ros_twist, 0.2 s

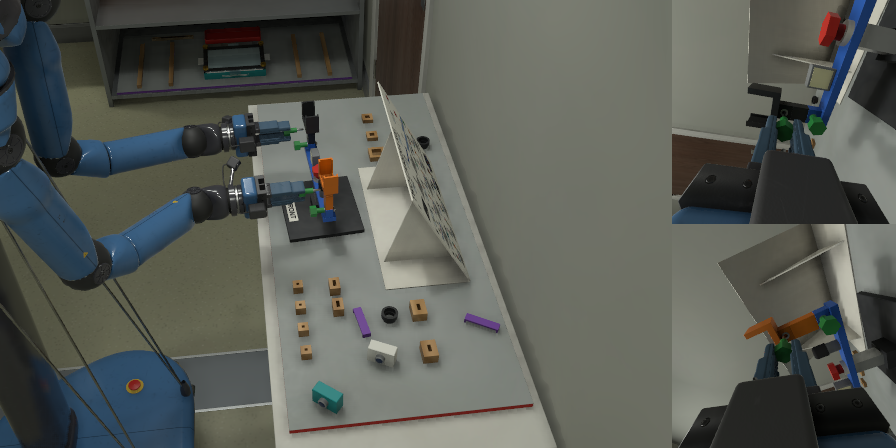R 555 112 189, 100 7 0, -2 26 -96, 20. L 544 354 172, 100 6 0, 0 0 -100, 20. Base. Camera 467 -1186 1348, 9 71 -70, 99 -13 0

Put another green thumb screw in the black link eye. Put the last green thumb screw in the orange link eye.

right_twist: {linear: {x: 0.000, y: 0.000, z: 0.000}, angular: {x: 0.00, y: 0.00, z: 0.00}}
right_gripper: {position: 0.009}
left_twist: {linear: {x: -0.002, y: 0.000, z: 0.002}, angular: {x: 0.00, y: 0.00, z: 0.00}}
left_gripper: {position: 0.010}
cmd_vel: {linear: {x: 0.000, y: 0.000}, angular: {z: 0.00}}
